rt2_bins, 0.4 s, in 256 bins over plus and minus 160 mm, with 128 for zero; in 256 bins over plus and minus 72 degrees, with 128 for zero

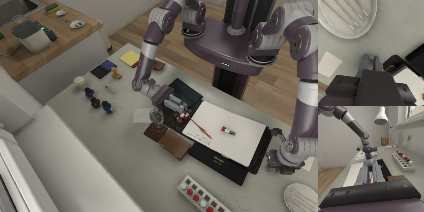R 496 85 168, -7 100 -4, 100 7 2, 15. L 423 461 12, 0 0 -100, 59 -81 0, 19. Camera 803 354 768, -35 -47 -81, -67 73 -14

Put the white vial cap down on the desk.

0 128 128 128 128 128 128 255 127 128 128 128 128 128 172
